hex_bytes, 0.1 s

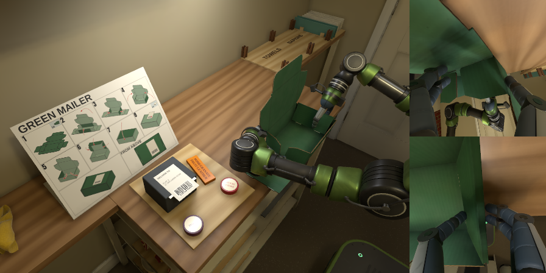R 446 682 825, -12 99 2, 65 7 76, 32, tips 0 -28 144, 12 22 145, -12 21 145. L 244 678 686, 69 60 41, -31 -26 91, 101, tips 0 59 146, 12 -61 146, -12 -57 147. Base. Camera 720, 1 68 73, 100 -1 0

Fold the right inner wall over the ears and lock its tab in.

80080980282B80480ADE48008108098008008008007F08048008008008008008003F48007D180180083D814800820806800800800
